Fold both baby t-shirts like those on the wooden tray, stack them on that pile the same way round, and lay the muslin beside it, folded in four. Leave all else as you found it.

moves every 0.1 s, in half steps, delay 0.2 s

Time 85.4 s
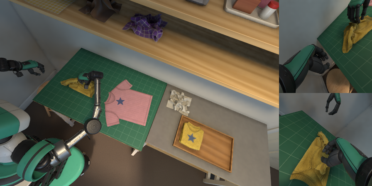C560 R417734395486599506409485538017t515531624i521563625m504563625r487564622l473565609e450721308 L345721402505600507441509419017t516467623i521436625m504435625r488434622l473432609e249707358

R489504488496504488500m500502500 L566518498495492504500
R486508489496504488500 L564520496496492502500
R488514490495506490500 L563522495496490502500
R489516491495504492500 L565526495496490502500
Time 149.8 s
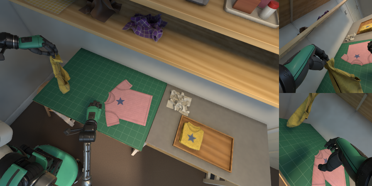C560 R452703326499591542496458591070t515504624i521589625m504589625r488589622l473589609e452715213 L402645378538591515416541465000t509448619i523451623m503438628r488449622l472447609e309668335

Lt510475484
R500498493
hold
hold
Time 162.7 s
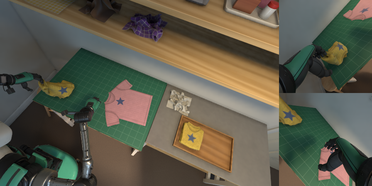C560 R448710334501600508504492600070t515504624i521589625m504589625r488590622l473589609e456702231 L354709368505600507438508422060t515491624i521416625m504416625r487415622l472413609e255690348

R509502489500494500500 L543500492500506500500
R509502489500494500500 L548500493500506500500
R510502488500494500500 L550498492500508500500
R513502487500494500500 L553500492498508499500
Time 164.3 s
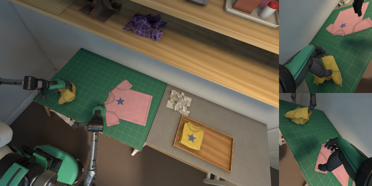C560 R458713323499600509485491599070t515504624i521589625m504589625r488590622l473589609e455708223 L400715361502600501421502438060t515491624i521416625m504416625r487415622l472413609e295686351

R513504484500494500500 L550540489499508502500e543514492
R513504487500494500500 L549538491500508500500e543518492
R513502487500494500500 L543536492500508500500e538520493
R511502486500494500500 L538534493500508500500
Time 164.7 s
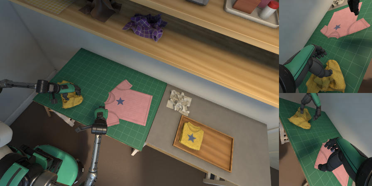C560 R461714320498600509480491598070t515504624i521589625m504589625r488590622l473589609e455709221 L411723358500600500417500444060t515491624i521416625m504416625r487415622l472413609e306689349

R510502488500494500500 L535536494501508498500
R509502489499494502500 L532534495501506498500
R509504489499494502500 L529534495501506498500
R509502489500494500500 L525532495500506500500
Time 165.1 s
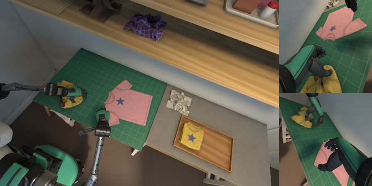C560 R463715317498600509476491597070t515504624i521589625m504589625r488590622l473589609e455710220 L420731357500600500414500449060t515491624i521416625m504416625r487415622l472413609e313693348

R508502491 L522530495500506500500
R507500493500496500500 L518530498500506500500
R507500493 L516526498
R503500495 L510516499501502498500
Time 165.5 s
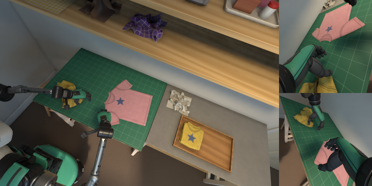C560 R465716315497600509473491596070t515504624i521589625m504589625r488590622l473589609e455711219 L425737356499600500412500453060t515491624i521416625m504416625r487415622l472413609e318697347

hold
hold
hold
hold
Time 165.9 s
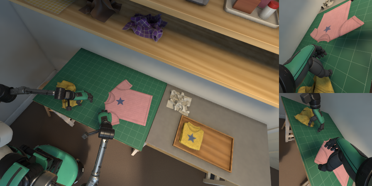C560 R466716315497600509472491595070t515504624i521589625m504589625r488590622l473589609e454711219 L427741356500600501411500454060t515491624i521416625m504416625r487415622l472413609e320699346

R496498507 L498478499
R493496515498502499500 L497456501498498499500e499478494
R490494520498506499500 L493442503e497472493
R487494520498506499500 L489440502497496501500e495470492
R486494522498506499500 L482442505
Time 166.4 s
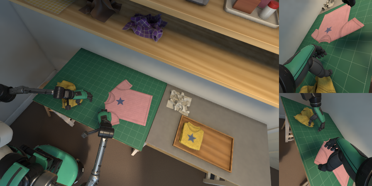C560 R465716316497600508472492596070t515504624i521589625m504589625r488590622l473589609e455710220 L426736356500600500411500454060t515491624i521416625m504416625r487415622l472413609e320697346

R486494525498508499500 L478448507500494500500
R486494529498508499500 L466454516500492500500
R483492530498508499500 L453454522500490500500
R482492531498510499500 L434456531500488500500
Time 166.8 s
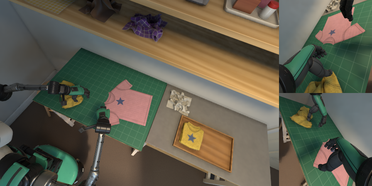C560 R463715321498600507477493597070t515504624i521589625m504589625r488590622l473589609e456708223 L423725357500600499413500451060t515491624i521416625m504416625r487415622l472413609e318692345

R481492533498510499500 L421458537500488500500
R482492536498510499500e501478524 L412462543500486500500e425482516
R482492536498510499500 L406466546499486502500e419480514
R481490533498510499500 L402472548499484502500e422490514
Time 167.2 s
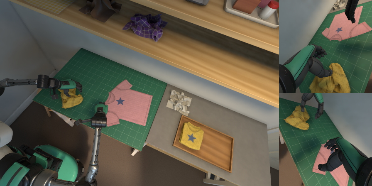C560 R459713327499600505484495599070t515504624i521589625m504589625r488590622l473589609e456705228 L410715364501600500417501444060t515491624i521416625m504416625r487415622l472413609e307688349

R481492533498510499500 L405478548499484502500e427502513
R483494534498508499500 L413484546499486502500e431504507
R483492534498508499500 L420486543499488502500e437498502
R482492531497510501500 L423488541501488503500
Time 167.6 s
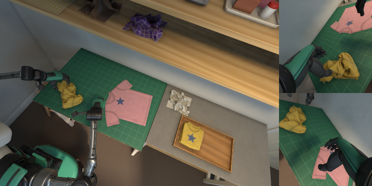C560 R455712335500600503491497600070t515504624i521589625m504589625r488590622l473589609e456701234 L390709374501600500424500435060t515491624i521416625m504416625r487415622l472413609e290686352

R483492530500510500500 L426492540500488500500
R484494528500508500500 L432494542500488500500
R485494526498506499500 L435496541499490502500
R488492526498506499500 L443494537499490502500
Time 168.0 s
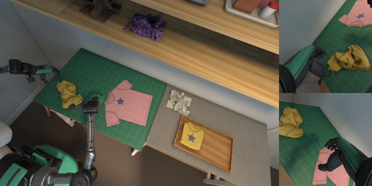C560 R452710342500600502498498600070t515504624i521589625m504589625r488590622l473589609e456697240 L374707383501600500430500428060t515491624i521416625m504416625r487415622l472413609e277687352

R488494523500506500500 L448496533500492500500
R488494518500506500500 L453496529502492501500
R493496515498506499500 L460498524502494501500e476498494
R496496509 L477498514500496500500
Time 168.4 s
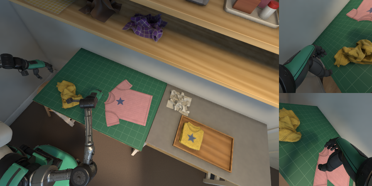C560 R449709347500600501502499600070t515504624i521589625m504589625r488590622l473589609e455695245 L361706391501600499436500423060t515491624i521416625m504416625r487415622l472413609e269689352

hold
hold
hold
hold
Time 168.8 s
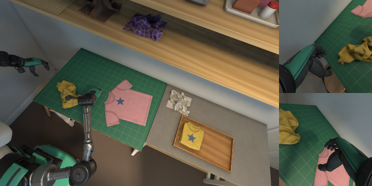C560 R448708349501600500505500600070t515504624i521589625m504589625r488590622l473589609e455693248 L356706394501600499438500421060t515491624i521416625m504416625r487415622l472413609e265689351

R482502505502506501500t500501500
R466504512502514501500
R456506517500518500500
R450508518500520500500t500499500i500501500m500501500
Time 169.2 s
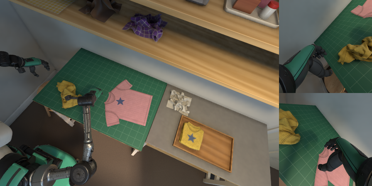C560 R447709350500600500506500600070t515504624i521589625m504589625r488590622l473589609e455693248 L356706394500600500438500421060t515491624i521416625m504416625r487415622l472413609e265689351

R446514520500524500500e490482522
R444520521500526500500r500501500l499503499e488478526
R443524522500526500500e487480532
R440528523500526500500i500501500m500501500r500501500e484480535
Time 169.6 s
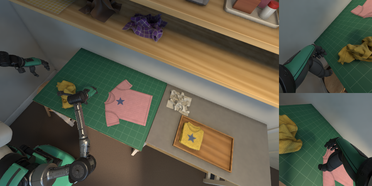C560 R437711354500600500521500598070t514504624i521589625m504589625r488590622l473589609e453691252 L356706394500600500438500421060t515491624i521416625m504416625r487415622l472413609e265689351

R443534522500526500500
R445536522500528500500t501499500r500501500l500502499
R446540520502526501500
R449542519502526501500i500501500m500501500r500501500
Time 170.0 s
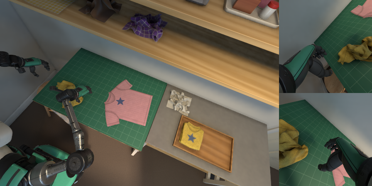C560 R425717359500600500540500592071t514504624i521590625m504590625r488590622l473591609e450686259 L356706394500600500438500421060t515491624i521416625m504416625r487415622l472413609e265690351

R453546517500526500500t500499500l499503499
R456550517500526500500r500501500l499504499e474492547
R465554513500520500500e478494538
R477554509500512500500t500499500i500501500m500501500r500501500
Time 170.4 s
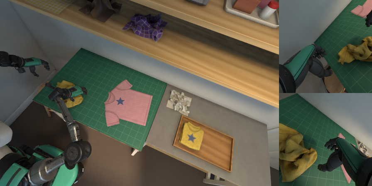C560 R414726363499600500557500582073t515503624i521591625m504591625r487591622l473590609e446685269 L356706394500600500438500421060t515491624i521416625m504416625r487415622l472413609e265689351

R488552504500506500500
R494548501t500499500r500501500l500501500
R497544501
R498536499
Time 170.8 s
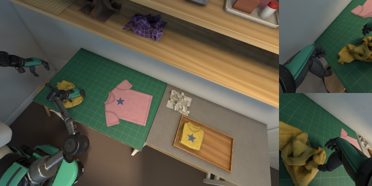C560 R409738365500600500565500576074t515502624i521592625m504592625r487592622l472593608e443685276 L356706394500600500438500421060t515491624i521416625m504416625r487415622l472413609e265689351

R498520499
R500506500
hold
hold
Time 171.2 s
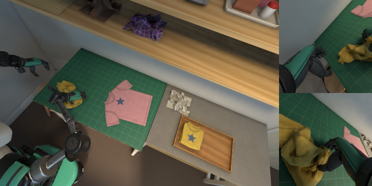C560 R408745365500600500565500576075t515502624i521592625m504592625r487593622l473593608e443688277 L356706394500600500438500421060t515491624i521416625m504416625r487415622l472413609e265689351

hold
R501500498
R501502498
R500504500
R500504500t500499501
R498504499t500504500i500499500m500499500r500495500l500497501
R498504496t500511500i500495500m500497500r500494500l500496501
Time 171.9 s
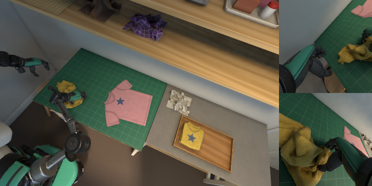C560 R408746365499600500565500576075t515502624i521592625m504592625r487593622l473593608e443689277 L356706394500600500438500421060t515491624i521416625m504416625r487415622l472413609e265689351

R496504495t501523499i499489500m500494500
R496504495t502536495i499482499m500490499r500496500l499499500
R496504495t503540491i499479498m500487499r500494500l499497499
R498504496t502526493i500484498m500486499r500490500l499493499
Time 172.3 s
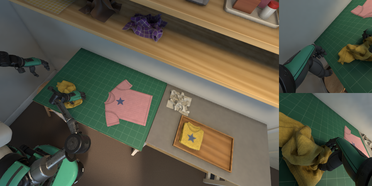C560 R408746365499600500565500576064t515509624i521587625m504589625r487587622l474586610e443689277 L356706394500600500438500421060t515491624i521416625m504416625r487415622l472413609e265689351

R498502496t501509497i500492499m500492499r500492500l500492499
R496498495t499488504i500504501m500500501r500498500l499500499
R494498494t498477506i500509501r500500499l500502500
R494498494t498473505i501512501m500505501r500503500l500504500
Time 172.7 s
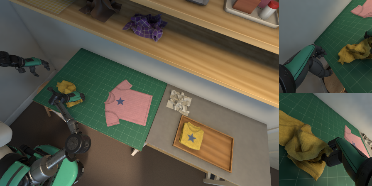C560 R407747364499600500565500576012t517544618i520567624m504574624r487578622l473579609e443689277 L356706394500600499438500421060t515491624i521416625m504416625r487415622l472413609e265689351

R496500495t499479504i501505501m500501501r500499500l500499500
R496502495t499484502i500502500
R494504494t500497501l500499500
R495506492t501509499i500497499m500499499r500495500l500495500
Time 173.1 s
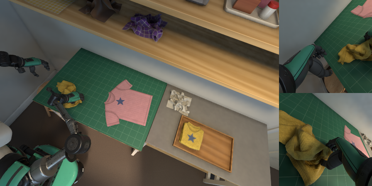C560 R406746363500600500565500576043t515520624i521578625m504578625r487580622l473581609e444689277 L356706394500600500438500421060t515491624i521416625m504416625r487415622l472413609e265689351

R495504492t502522496i500491499m500496499r500495500
R496504495t503533490i500484497m500492497
R498504496t504537485i499481496m500489497r500497500l500497500
R496502495t503525489i499485496m500490498r500495500l500495500
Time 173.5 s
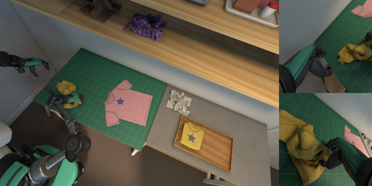C560 R405746362499600500565500576036t515524624i521574625m504576625r487575622l473576609e444689276 L356706394500600500438500421060t515491624i521416625m504416625r487415622l472413609e265689351

R496500495t502515493i500487497m500492499r500494500l500494500
R496502495t501511496i500488497r500494500l500494500
R496504495t501513494i500486496m500493499r500495500l500495500
R496506495t501512495i499487496r500496500l500496500
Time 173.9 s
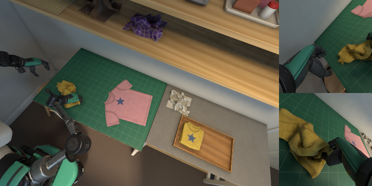C560 R405747361500600500565500576003t517547617i520565624m504567623r488569622l473571609e444689276 L356706394500600500438500421060t515491624i521416625m504416625r487415622l472413609e265689351

R496506495t502516492i499483495m500492498r500497500l500497500
R494504494r500498500
R494504494t502519490i500481494m501492497r500498500l500498500
R494504494t502520489i500480493m501491497r500498500
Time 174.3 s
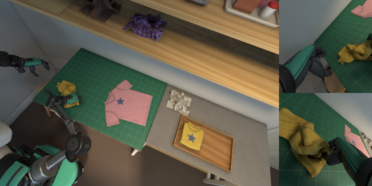C560 R404747360500600500566500576002t517548618i520565624m504565624r488564622l473566609e444689276 L356706394500600500438500421060t515491624i521416625m504416625r487415622l472413609e265689351

R494504494l500498500
R494506494t502520489i499479493r500498500
R496504495m500490497
hold
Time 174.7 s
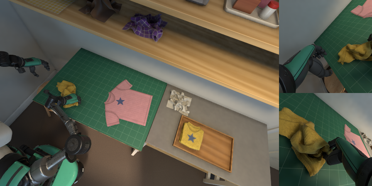C560 R403747359500600501566500576002t518548618i521565625m504564624r488561622l473563609e444689276 L356706394500600500438500421060t515491624i521416625m504416625r487415622l472413609e265689351

R497506498t502521488i499478492r500499500l500499500
Rt502522488m501490496r500499500
Rl500499500
R499504497r500499500l499499500
Rt502522487i499477492m501489496
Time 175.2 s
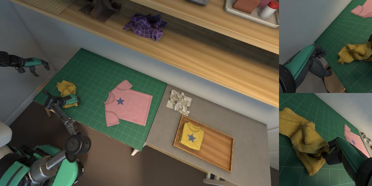C560 R403747359500600501566500576001t518549619i522565625m504564625r488559622l473562609e444689276 L356706394500600500438500421060t515491624i521416625m504416625r487415622l472413609e265689351

Rl500499500
Rr500499500
Rt502523487i497477491l500499500
hold
R499498502500498500500 L500500500501502498500
R502484504500496500500i499476491m500488495 L503500499504504498500
R506468506501494498500r500499500 L506500499505506496500
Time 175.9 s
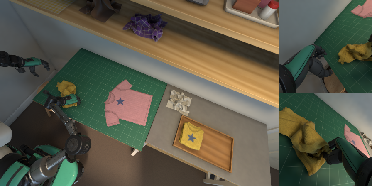C560 R403747359500600501565500576001t518549619i521565626m504564625r487558622l472560609e444689276 L356706394500600500438500421060t515491624i521416625m504416625r487415622l472413609e265689351

R507456507502494497500l500499500 L507498497506508494500
R509450508502492497500t503524486 L507498497509510494500
R511448509504490498500 L507498497510510492500
R511446512505490496500 L508500495509510489500
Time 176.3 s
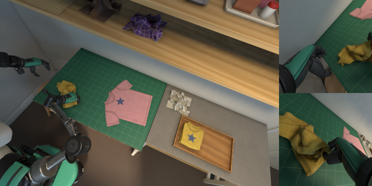C560 R404742360501600501563498578001t517548620i520565626m503563625r488558622l472560609e444687274 L357706394503600503435504424060t515491624i521416625m504416625r487415622l472413609e264690351

R513442513505488496500e497480486 L509500497509512489500
R514438516505488496500i500475491 L508500498511514490500
R517434518508486495500 L508500498511514490500
R520434518508486495500 L509500497510514488500
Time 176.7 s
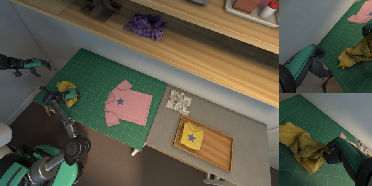C560 R406730362503600504556495583001t517549620i520566626m503563625r488557622l472559609e444685272 L359706394510599509430514430060t515491624i521416625m504416625r487415622l472413609e261693351

R521432519510486495500i500475490r500499500l500499500 L509500497509514487500
R522430521510486495500 L509500497510514485500
R522430521510484495500e500490488 L509502497510514485500
R524430522512484496500e499490490 L511500498511514486500
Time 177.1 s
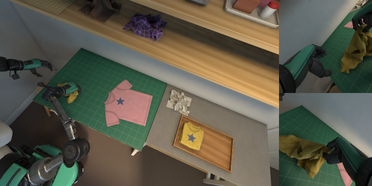C560 R410716366506599510547488587000t518549620i520565626m503562625r488557622l472559609e444683269 L362706394520597515425525439060t515491624i521416625m504416625r487415622l472413609e257696351

R525430524513484494500e499492490 L511500498510514485500
R527432525513484494500e499494494 L511500498510516485500
R526434526515484495500m502489496 L510502499509516487500
R527434525515484495500 L508498498507514485500
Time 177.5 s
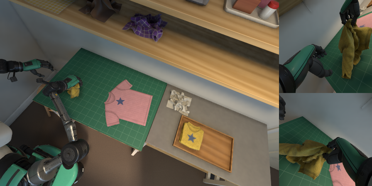C560 R415701372508598519536479591000t518549620i519565626m503562625r488556622l472558609e444681267 L364706393531593520422537450060t515491624i521416625m504416625r487415622l472413609e254700350

R530438524515484495500 L509500497507514485500
R531438525516484498500t502524485m500488495 L510500499507514485500
R530442524516484498500 L510502499507512485500
R530444524516486498500i501474490 L508502498504512486500
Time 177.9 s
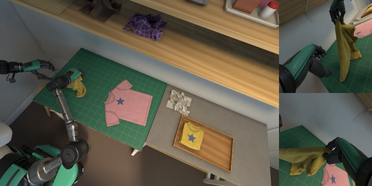C560 R421688378508595530524469592000t519549620i519565626m504562625r488556622l473558609e444680268 L367706393543588521421548461060t515491624i521416625m504416625r487415622l472413609e251704350

R529446521516488498500r500499500 L508498495504512486500
R530448520516488498500t500525485l500499500e495496504 L508498498505510489500
R531450515516490498500 L508500498504508491500e494510498
R525458516513490499500r500499500 L507500497504508491500
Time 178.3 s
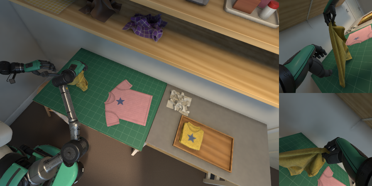C560 R426677384506592539513460591000t522549620i523565626m503557624r488556622l473558609e444681270 L369706393553582520424557470060t515491624i521416625m504416625r487415622l472413609e250708350

R523460515512492500500 L506498499504508491500
R518468509511494502500m501493497 L503500499502506494500
Rt498526484l500499500 L502498497
R509484494t498527484i495475490
